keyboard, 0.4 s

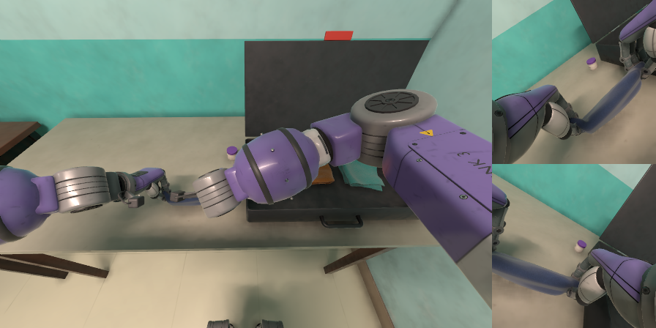R -69 442 262, -7 100 2, 9 -1 100, 1, tips 16 40 123, 21 58 125, 3 55 124, -13 52 122. L -247 441 261, 7 100 0, -13 1 -99, 0, tips 14 -38 125, 22 -50 126, 4 -51 124, -12 -47 121. Base. Head 0 49. Camera 519, 0 75 66, 100 0 0

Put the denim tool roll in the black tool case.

R> r10 w1 x1 L> r10 w2
